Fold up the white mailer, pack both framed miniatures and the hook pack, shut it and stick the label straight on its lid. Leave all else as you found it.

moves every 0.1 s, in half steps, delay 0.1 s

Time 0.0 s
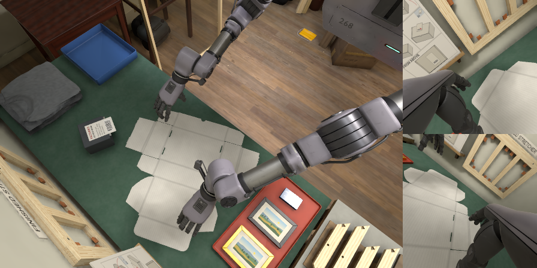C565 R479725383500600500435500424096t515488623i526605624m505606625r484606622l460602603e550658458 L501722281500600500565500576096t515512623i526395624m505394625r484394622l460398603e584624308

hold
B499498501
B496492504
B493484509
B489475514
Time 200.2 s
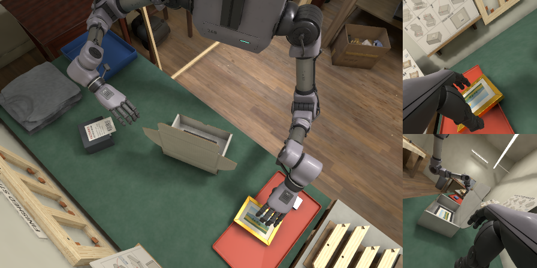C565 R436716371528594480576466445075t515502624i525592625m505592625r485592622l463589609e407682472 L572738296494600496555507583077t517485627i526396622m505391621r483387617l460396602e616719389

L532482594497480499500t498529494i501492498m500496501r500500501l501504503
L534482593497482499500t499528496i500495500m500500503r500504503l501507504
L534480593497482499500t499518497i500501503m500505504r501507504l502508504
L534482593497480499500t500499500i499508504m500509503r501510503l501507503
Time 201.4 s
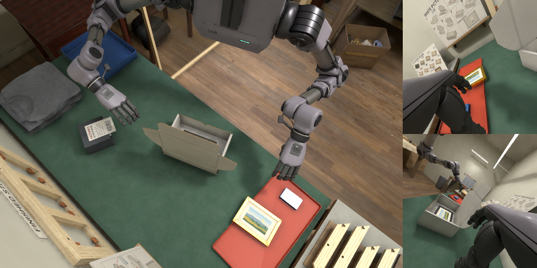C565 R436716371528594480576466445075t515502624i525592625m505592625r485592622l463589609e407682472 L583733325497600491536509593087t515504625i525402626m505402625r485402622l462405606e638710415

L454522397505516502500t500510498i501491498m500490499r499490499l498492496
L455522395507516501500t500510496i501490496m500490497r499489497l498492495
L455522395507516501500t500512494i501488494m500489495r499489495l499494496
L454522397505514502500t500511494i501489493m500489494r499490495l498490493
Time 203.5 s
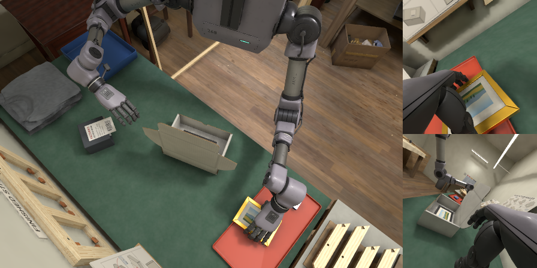C565 R436716371528594480576466445075t515502624i525592625m505592625r485592622l463589609e407682472 L563756280498600508557494582096t515525617i527381617m505381618r483381614l458387595e593719374

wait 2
Lt500499501
Lt501489505
Lt502488506
Lt502486505
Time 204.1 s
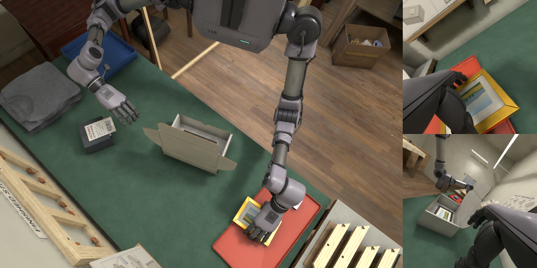C565 R436716371528594480576466445075t515502624i525592625m505592625r485592622l463589609e407682472 L563757280498600508557494582096t515520620i527381617m505381618r483381614l458387595e592719374

Lt503479506
Lt502481504
Lt502480504
Lt502481503
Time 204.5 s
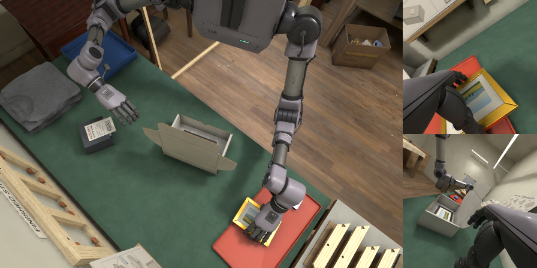C565 R436716371528594480576466445075t515502624i525592625m505592625r485592622l463589609e407682472 L563757280499600508557494582096t518507624i528379615m505379617r482380613l458387595e593719374

Lt501484503i499504502
Li499506503m500503501
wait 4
L497502499
hold
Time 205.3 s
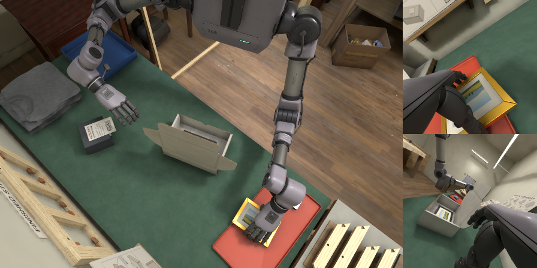C565 R436716371528594480576466445075t515502624i525592625m505592625r485592622l463589609e407682472 L563757280499600509557494582096t518505625i528377614m505378617r482379613l458387595e592719374

hold
hold
L500492500497500499500
L498482501495500496500
L498476501494500494500
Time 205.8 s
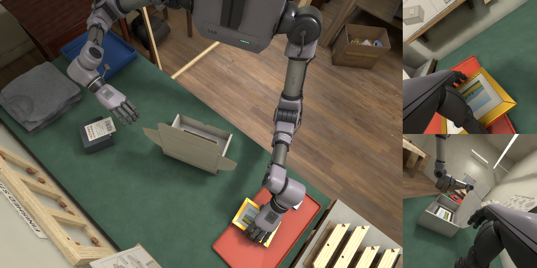C565 R436716371528594480576466445075t515502624i525592625m505592625r485592622l463589609e407682472 L563756280500600508557494582096t518505625i528377614m505378617r482379613l458387595e592719374

L500476500494500494500
L500484500
L500492500
hold
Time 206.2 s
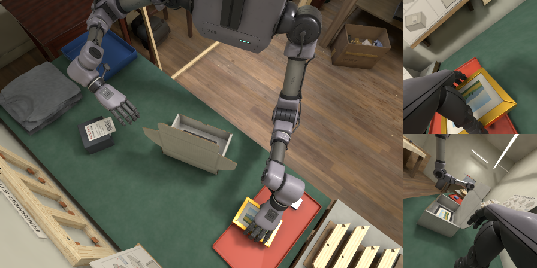C565 R436716371528594480576466445075t515502624i525592625m505592625r485592622l463589609e407682472 L563752281503600505556494582096t518505625i528377614m505378617r482379613l458387595e591719374

hold
hold
L506466506
L512436518
L522432538499496498500
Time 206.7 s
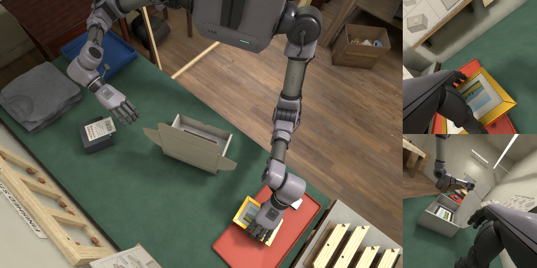C565 R436716371528594480576466445075t515502624i525592625m505592625r485592622l463589609e407682472 L564746282503600505556495582096t518505625i528377614m505378617r482379613l458387595e593719374

L527454558500492500500
L528472574500490500500
L531482579500490500500
L532486576502488499500
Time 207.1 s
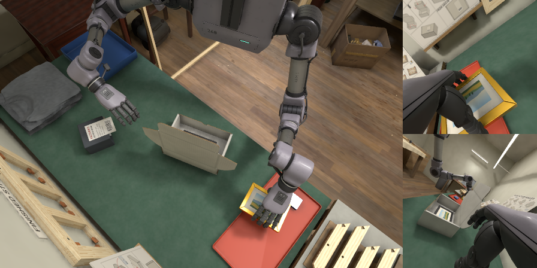C565 R436716371528594480576466445075t515502624i525592625m505592625r485592622l463589609e407682472 L570738296503600504551495586096t518505625i528377614m505378617r482379613l458387595e602722385

L532486578503488501500
L531488579503488501500
L531488579500490500500
L531486579500490500500
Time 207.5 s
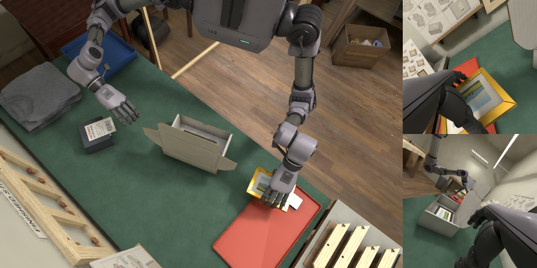C565 R436716371528594480576466445075t515502624i525592625m505592625r485592622l463589609e407682472 L576736312503600504543495590096t518505625i528377614m505378617r482379613l458387595e615722398

L531486579502488499500
L532488578503488501500
L528488574501490502500
L519490549500494500500
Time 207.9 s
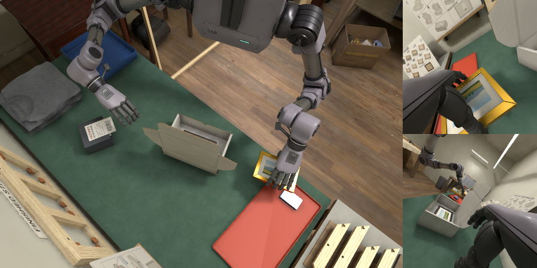C565 R436716371528594480576466445075t515502624i525592625m505592625r485592622l463589609e407682472 L582733329502600505536495593096t519505625i528377614m505378617r482379613l458387595e633714411

hold
hold
hold
B500499500
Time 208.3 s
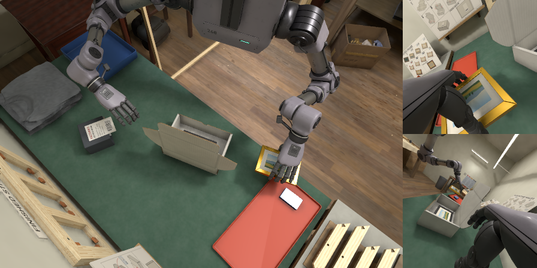C565 R435716371528594480576466445075t515502624i525592625m505592625r485592622l463589609e407682472 L583733331502600505535495594096t519505625i528377614m505378617r482379613l458387595e636712413

B499494500
B499485500
B500473500
B500461500
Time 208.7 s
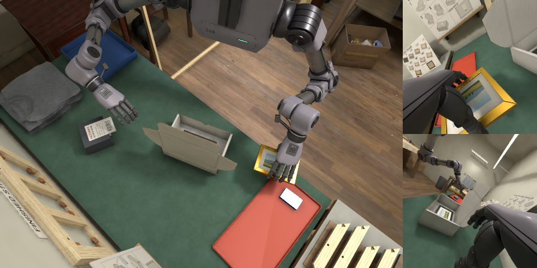C565 R431716373528594480576466445075t515502624i525592625m505592625r485592622l463589609e402682475 L578732333502600505535495594096t519505625i528377614m505378617r482379613l458387595e630712415

B500452499
B499444499
B499437499
B499434500
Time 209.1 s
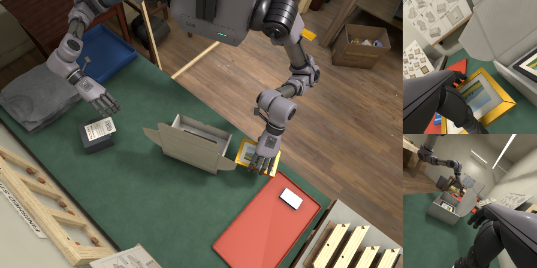C565 R410716381528594480576466445075t515502624i525592625m505592625r485592622l463589609e382682483 L557733341502600505535495593096t519505625i528377614m505378617r482379613l458387595e610712423

B499430499
B499430499
B499432499
B500435500
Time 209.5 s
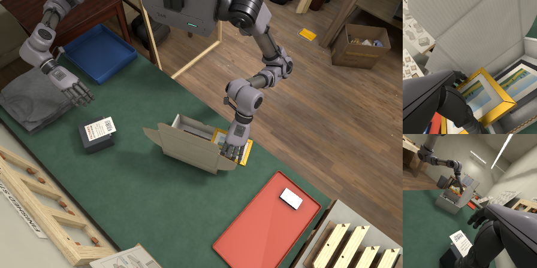C565 R386716391528594480576466445075t515502624i525592625m505592625r485592622l463589609e362682491 L533733350502600505535495593096t519505625i528377614m505378617r482379613l458387595e589712431

B500441500
B499448500
B499456499
B500467499
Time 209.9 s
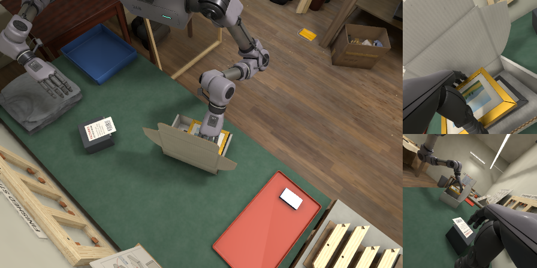C565 R361716401527594480576466444075t515502624i525592625m505592625r485592622l463589609e334682502 L508733360502600505536495593096t519505625i528377614m505378617r482379613l458387595e562712441

B500477500
B500489500
hold
hold
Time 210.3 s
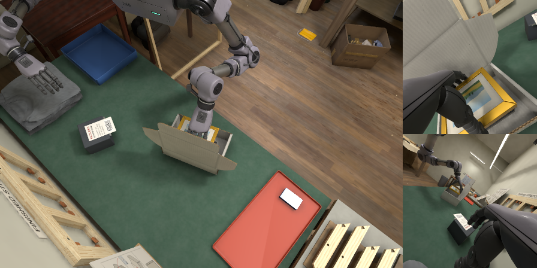C565 R355716403528594480576466444075t515502624i525592625m505592625r485592622l463589609e328682504 L502733362502600505536495593096t519505625i528377614m505378617r482379613l458387595e556712444

hold
L498500501
hold
hold
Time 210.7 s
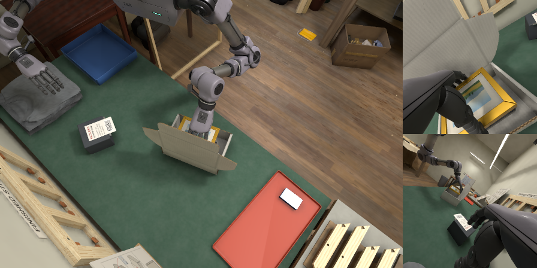C565 R356716403528594480576466444075t515502624i525592625m505592625r485592622l463589609e328682504 L503733362502600505536495593096t519505625i528377614m505378617r482379613l458387595e556712444

hold
L500534487
L498570476
L497590481
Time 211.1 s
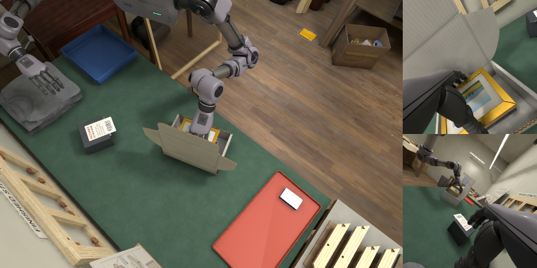C565 R356716403528594480576466444075t515502624i525592625m505592625r485592622l463589609e328682504 L503740359502600505536494593096t519505625i528377614m505378617r482379613l458387595e550716446

L499590494
L503570501
L501542502
L499516498
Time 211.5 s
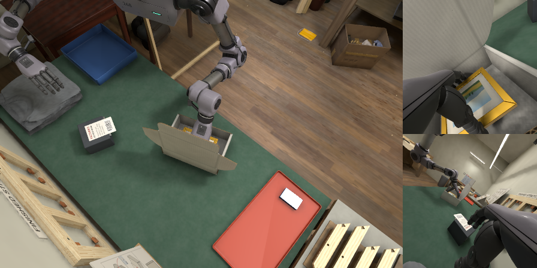C565 R356716403528594480576466444075t515502624i525592625m505592625r485592622l463589609e328682504 L503754359502600505536494593096t519505625i528377614m505378617r482379613l458387595e542720452

hold
hold
Lt498507498
Lt497514496
Lt498511497i499505503m500502501
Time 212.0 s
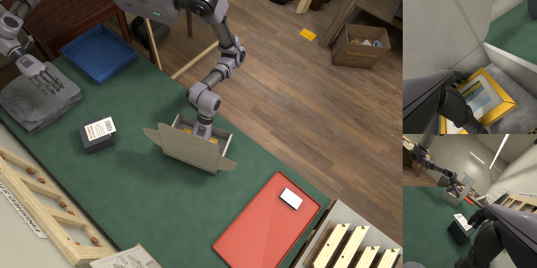C565 R356716403528594480576466444075t515502624i525592625m505592625r485592622l463589609e328682504 L503755359502600505536494593096t518509624i528379615m505379617r482380613l458387595e542720452

Lt498508497m500501500
L501502502
Li500501500
Lt500504498
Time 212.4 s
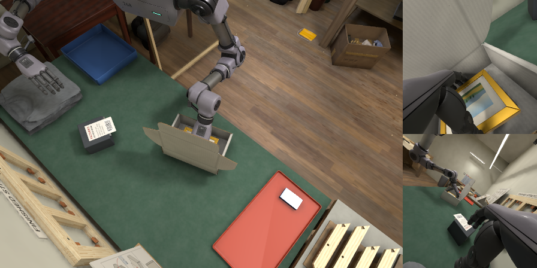C565 R356716403528594480576466444075t515502624i525592625m505592625r485592622l463589609e328682504 L503755359502600505536495593096t515519620i527383617m505381618r483381614l458387595e542720452

Lt500505498
hold
Lt500502499
hold
